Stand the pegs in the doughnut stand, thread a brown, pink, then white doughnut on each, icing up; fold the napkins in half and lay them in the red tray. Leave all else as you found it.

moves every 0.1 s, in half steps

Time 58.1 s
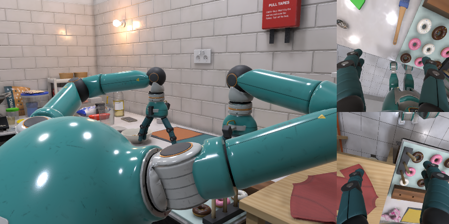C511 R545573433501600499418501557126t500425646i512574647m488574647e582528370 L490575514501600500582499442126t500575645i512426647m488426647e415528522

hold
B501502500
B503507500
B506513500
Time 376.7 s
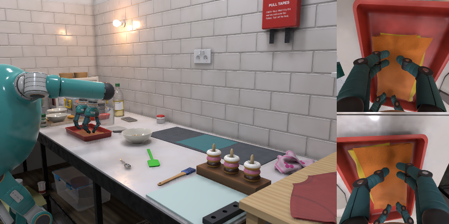C511 R382610685490599492424487436014t500484645i512515646m488515647e420542623 L360610714490599492575513564015t500517645i512485647m488485646e292541731

R506516508 L505514504
R504516506 L505512504
R506512506 L507510504
R508508507 L507506504
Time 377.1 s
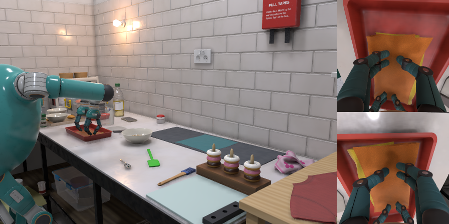C511 R383613687489599491425486436014t500484645i512515646m488515647e419544624 L361612715489599491575514564015t500517645i512485647m488485646e294543730

R508504507 L507504504
R505502504 L505502504
hold
hold
L500500500
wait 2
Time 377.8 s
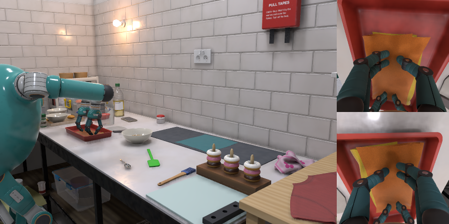C511 R385613688489599491425486436014t500484645i512515646m488515647e419544624 L362613715489599491575514564015t500517645i512485647m488485646e295543730

R502502501 L501502503
R503502503 L503502503
R503502503 L503502503
R503502503 L503502503
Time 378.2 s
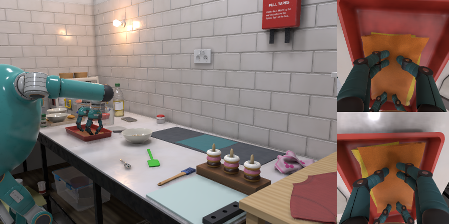C511 R385614688489599491425486436014t500484645i512515646m488515647e419544624 L363613716489599491575514564015t500517645i512485647m488485646e295543730

R503502503 L505502504
R505500504 L506500502
R505500504 L506500502
R503500503 L503500503
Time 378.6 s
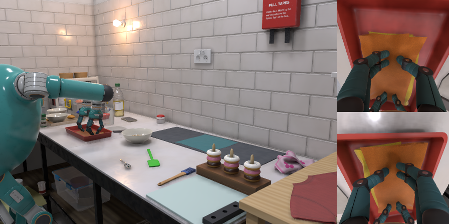C511 R386614689489599491425486436014t500484645i512515646m488515647e418544624 L364613717489599491575514564015t500517645i512485647m488485646e296543729

R501500503 L501500503
hold
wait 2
R500502500 L500502500
hold
